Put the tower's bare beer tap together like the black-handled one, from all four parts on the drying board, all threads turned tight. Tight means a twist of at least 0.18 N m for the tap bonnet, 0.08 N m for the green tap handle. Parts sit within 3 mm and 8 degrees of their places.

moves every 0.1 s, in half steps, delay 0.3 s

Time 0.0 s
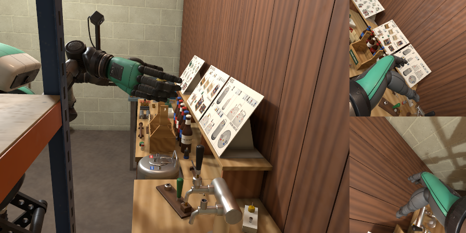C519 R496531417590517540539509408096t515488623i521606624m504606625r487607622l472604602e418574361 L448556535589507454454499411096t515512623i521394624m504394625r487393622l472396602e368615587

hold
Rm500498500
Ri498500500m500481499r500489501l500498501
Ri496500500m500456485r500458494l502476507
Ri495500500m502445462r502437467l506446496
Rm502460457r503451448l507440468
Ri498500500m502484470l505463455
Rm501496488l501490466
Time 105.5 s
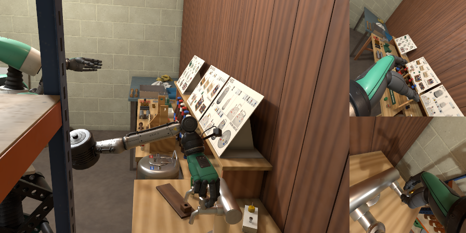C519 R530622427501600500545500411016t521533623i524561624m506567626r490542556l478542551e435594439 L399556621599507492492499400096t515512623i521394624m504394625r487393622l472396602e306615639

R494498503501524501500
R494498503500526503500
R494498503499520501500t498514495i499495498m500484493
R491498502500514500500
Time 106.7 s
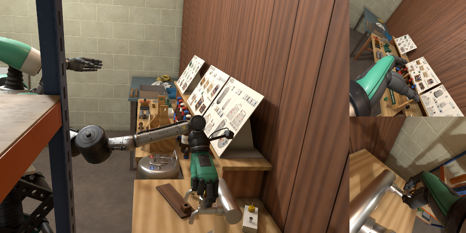C519 R531623427501600500519500402017t516533623i524560624m508569626r490543556l478542551e441595450 L400556621599507492492499400096t515512623i521394624m504394625r487393622l472396602e306615639

hold
hold
R497496500500500500500
Rt501515495i500498499
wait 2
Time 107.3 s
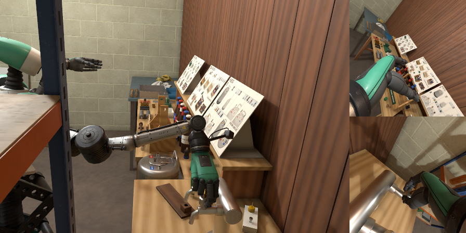C519 R531623427502600500519500402017t515532623i523559624m506568626r490543556l478542551e441595451 L400556621599507492492499400096t515512623i521394624m504394625r487393622l472396602e306615639

hold
R497498500500500500500
hold
Rt502516495i499500500
hold
Rt501510497m500488495
R494496503t500502499i501500500m500497499
R493496504501502501500t500499500m500501500
Rt500499500i500501500m500501500
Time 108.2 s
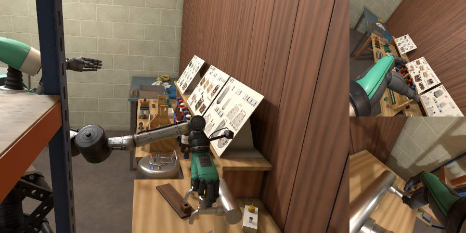C519 R531622427502600500520500402016t515531623i523558624m506567626r490543556l478542551e441595451 L399556621599507492492499400096t515512623i521394624m504394625r487393622l472396602e306615639

R494498503500502500500t500498500i500502500m500501500
R496498501t500497500i500502500m499501500
Rt500493500i500510500m499505499r500499502l500499501
Rt500492501i500513501m500505499r500500504l501497503
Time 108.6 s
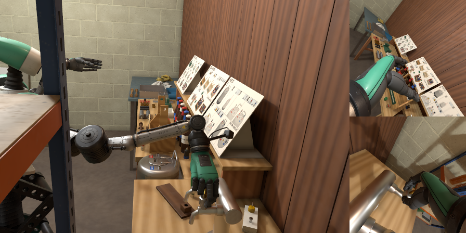C519 R531622427502600501519500402020t516530623i524560624m506571626r490543556l478542551e441595451 L399556621599507492492499400096t515512623i521394624m504394625r487393622l472396602e306615639

Ri499514501r500499505l500499504
Ri500505501m501499500r500499503l500499503
Rr500497504l500500502
Rt500499500l500500503
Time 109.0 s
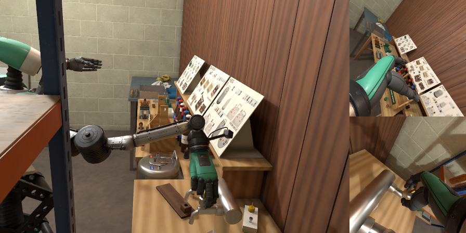C519 R530622427502600500519500402033t515524624i524569624m505575626r490542558l478540552e441595450 L399556621599507492492499400096t515512623i521394624m504394625r487393622l472396602e306615639

R500492500i500499500r500499503
R500474500r500500502l501500502
R499454501500498500500r500500502l501500502
R500434503499494499500r500500502
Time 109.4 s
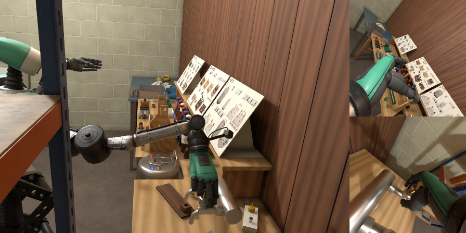C519 R530622427502600500519500402039t515520624i524574625m506574626r490540563l478540557e441595450 L399556621599507492492499400096t515512623i521394624m504394625r487393622l472396602e306615639

R505422506497486494500
R516422521495470486500l500499501
R529430538494458478500
R541444554490452474500
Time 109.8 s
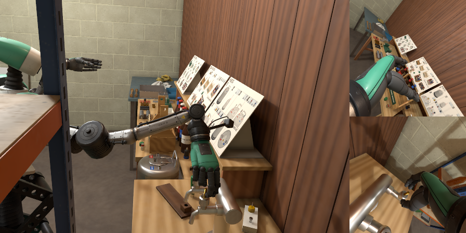C519 R530611427503600500522500402039t515520624i524574625m506574626r490540566l479540559e442592452 L399556621599507492492499400096t515512623i521394624m504394625r487393622l472396602e306615639

R547458566487450474500
R549470574486448475500
R550480579484448477500
R549490580484448479500
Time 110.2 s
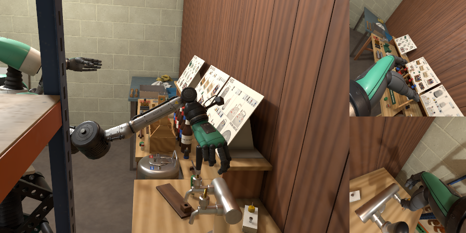C519 R538598436519598497549488414039t515520624i524574625m506574626r490540566l478539560e441591449 L399556621599507492492499400096t515512623i521394624m504394625r487393622l472396602e306615639

R542498581482448481500e492508488
R533508581481448485500e494502487
R522516580481446491500e489506485
R508526580480446496500
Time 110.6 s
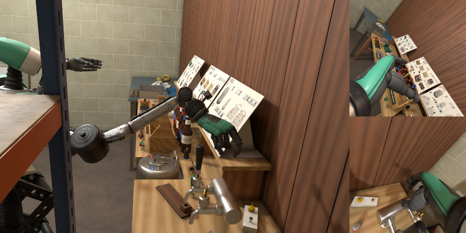C519 R549594452535594495574469440039t515520624i524574625m506574626r490540566l478539560e440593447 L399556621599507492492499400096t515512623i521394624m504394625r487393622l472396602e306615639

R495536578482446501500
R484548577483446508500
R471558575482446513500
R460566575484448518500
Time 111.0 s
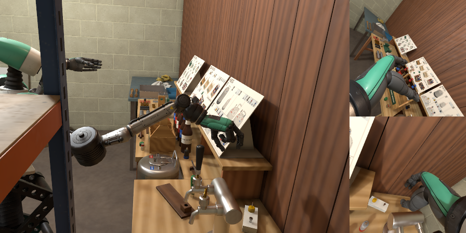C519 R552597469542591496588458477039t515520624i524574625m506574626r490540566l478539560e438594445 L399556621599507492492499400096t515512623i521394624m504394625r487393622l472396602e306615639

R453574573486448523500
R449580571489450526500
R446582568490452528500
R446584563492452529500
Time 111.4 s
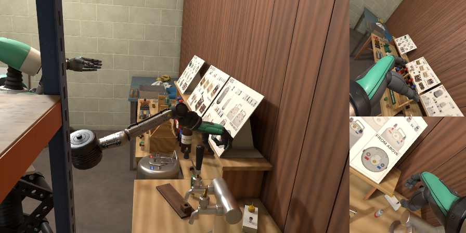C519 R546610486534594498593467517039t515520624i524574625m506574626r490540566l478539560e436595442 L399556621599507492492499400096t515512623i521394624m504394625r487393622l472396602e306615639

R451586556494454529500
R460582545497462527500
R470570533499470523500
R481552518499478517500
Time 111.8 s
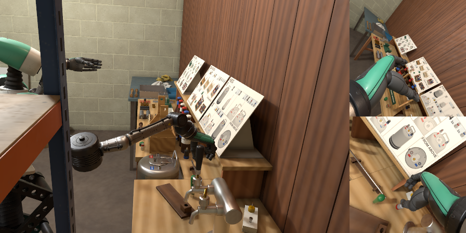C519 R534627500515599499585487551039t515520624i524574625m506574626r490540566l478539560e437598443 L399556621599507492492499400096t515512623i521394624m504394625r487393622l472396602e306615639

R491534508501486510500
R497516503
hold
R499500499
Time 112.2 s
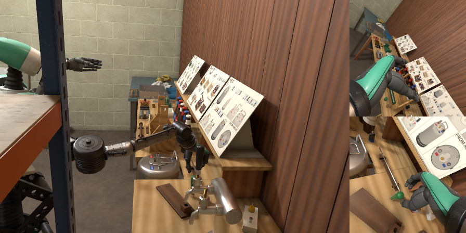C519 R529640506501600500574499567039t515520624i524574625m506574626r490540566l478539560e439602448 L399556621599507492492499400096t515512623i521394624m504394625r487393622l472396602e306615639

hold
R501502499
R504512496499500501500
R506522495
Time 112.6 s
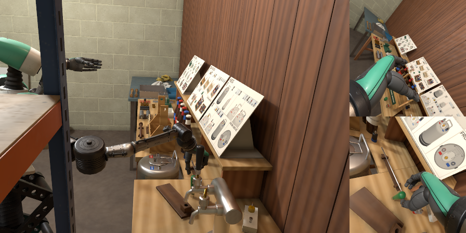C519 R528642506500600500573499568039t515520624i524574625m506574626r490540566l478539560e439603448 L399556621599507492492499400096t515512623i521394624m504394625r487393622l472396602e306615639

R506530495
R504534496e501500501
R501534499e499502499
R499530499
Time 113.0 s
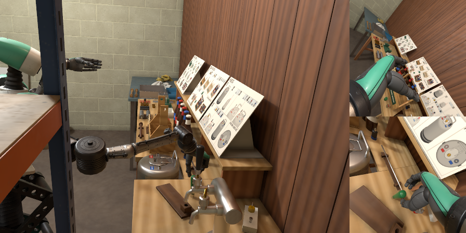C519 R529645505500600500573500568039t515520624i524574625m506574626r490540566l478539560e440604449 L399556621599507492492499400096t515512623i521394624m504394625r487393622l472396602e306615639

R497528500
R500516500
R500508500
hold
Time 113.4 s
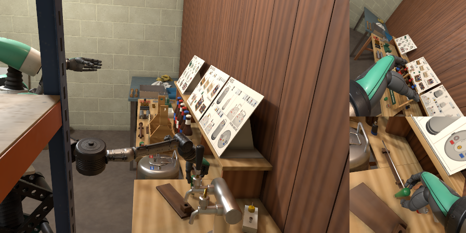C519 R530651505500600500573501568039t515520624i524574625m506574626r490540566l478539560e439605449 L399556621599507492492499400096t515512623i521394624m504394625r487393622l472396602e306615639

Rt500501500i500499500m500498500
Rt500506500i500493500m500493500
Rt500512500i500488500m500488500
Rt500511500i500488500m500488500
Rt500504500i500494500m500494500
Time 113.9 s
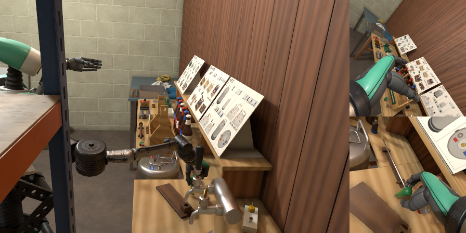C519 R530654505500600500573500568038t515520624i524574625m506574626r490540566l478539560e439605449 L399556621599507492492499400096t515512623i521394624m504394625r487393622l472396602e306615639

Rt500502499i499498499m500499499
Rt501509497i499496498m500498498r500501498l501501498
Rt501512497r500500497
Rt501510497i499495498r500500497l501500497
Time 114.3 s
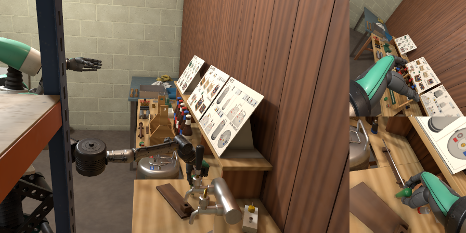C519 R530654505500600500573500568021t515527625i524564626m506563626r490540566l478539560e439605449 L399556621599507492492499400096t515512623i521394624m504394625r487393622l472396602e306615639

Rt501510497i499493498m500496498r500500497l501500497
Rt501509498r500500497
Rr500500497l500500498
Rr500500497l500500498
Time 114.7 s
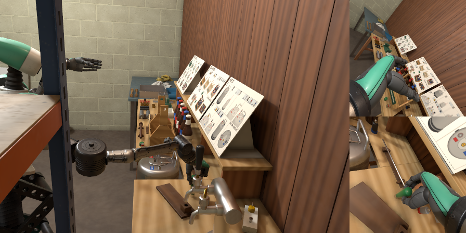C519 R530654505500600500573500568020t515529624i524565625m506563625r490540564l479539558e439605449 L399556621599507492492499400096t515512623i521394624m504394625r487393622l472396602e306615639

hold
R500486500t501510497m500496499r500501497l500501498
R499466499501500499500
R492438494500502492500
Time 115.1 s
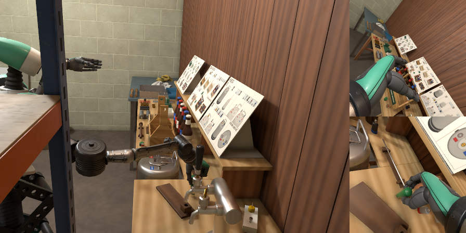C519 R530654505500600500573500568020t515528624i524564625m506563625r490540560l479540555e439605449 L399556621599507492492499400096t515512623i521394624m504394625r487393622l472396602e306615639

R481412485499506484500r499501499l500501498
R470396473499506482500
R463392466501506480500t502512497i499493498r500501499
R458394463499506482500t502514497i499492498m499495498r500501499
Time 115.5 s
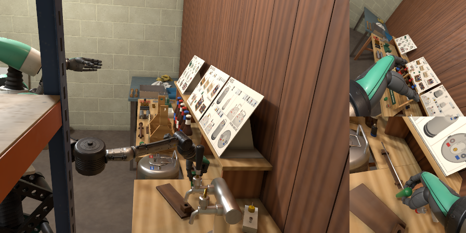C519 R529647505502600500574498568019t515529624i524564625m507563625r490541558l479540553e438603447 L399556621599507492492499400096t515512623i521394624m504394625r487393622l472396602e306615639

R455396460499506482500m499494498
R454396455499504482500i498491498r500502499
R453398454501504483500
R454398453501504483500m500495498
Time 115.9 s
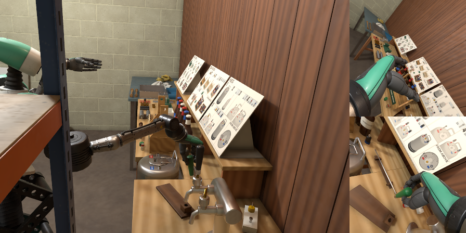C519 R522625498517599499576488564019t515529624i524564625m506563625r490542557l478541551e430593434 L399556621599507492492499400096t515512623i521394624m504394625r487393622l472396602e306615639

R455398451501506483500e437466463
R456400448499506484500
R456402446499506484500
R457402444499506484500
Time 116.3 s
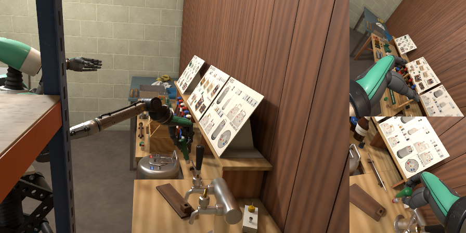C519 R513604489530595498576478562019t515529624i524564626m506562625r490543556l478541551e417581423 L399556621599507492492499400096t515512623i521394624m504394625r487393622l472396602e306615639

R460404442499506487500
R466408433499508490500
R475412425498508491500
R491424416500510497500t501513496m500496498
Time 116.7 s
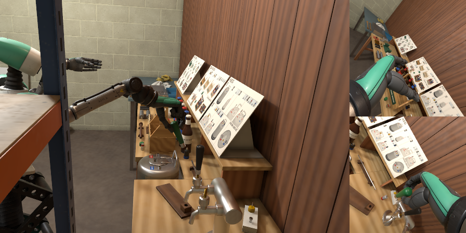C519 R504584478541591496575468558019t515529624i524564626m506562625r490543556l478541551e403575417 L399556621599507492492499400096t515512623i521394624m504394625r487393622l472396602e306615639

R511444408501512504500t501512497i499492498m500497499
R538474405502514514500
R561504406505512523500t501513496i499491497m500496498
R570528417506510524500t501514496m500495498
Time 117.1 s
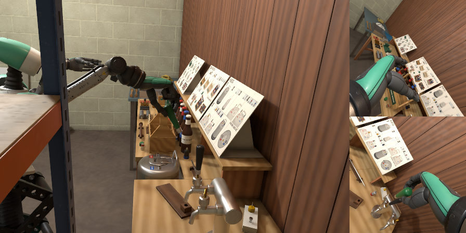C519 R498567465547588493576464555019t515529624i524564626m506562625r490543556l478541551e397574415 L399556621599507492492499400096t515512623i521394624m504394625r487393622l472396602e306615639

R570540428506510524500
R562542440505510523500i498491497
R550542454505508520500
R540540464505506517500
